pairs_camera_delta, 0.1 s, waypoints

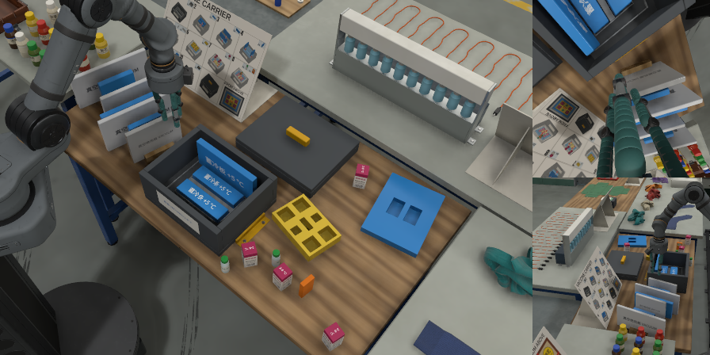R -266 -174 1577, -1 59 81, -55 67 -50, 35. Base. Camera 1345, 2 -59 -81

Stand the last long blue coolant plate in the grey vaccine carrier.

position x=-60 y=-39 z=+27 rotation rx=+0.1 ry=+0.2 rz=+0.6 | base forward=+0 left=+0 turn_left=+0.0
